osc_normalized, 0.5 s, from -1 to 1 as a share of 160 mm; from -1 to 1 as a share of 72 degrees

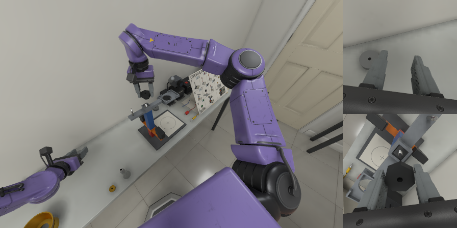R 538 -131 328, -1 0 -100, 41 91 0, 46. L 535 246 118, 79 -22 -57, -26 -96 0, 41. Base. Camera 120 -36 659, 58 -32 -75, -48 -88 0

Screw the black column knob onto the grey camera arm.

[0.005, 0.008, -0.004, 0.001, -0.004, 0.004, 0.24, 0.000, 0.000, 0.000, 0.000, 0.000, 0.000, 0.14, 0.000, 0.000, 0.000]
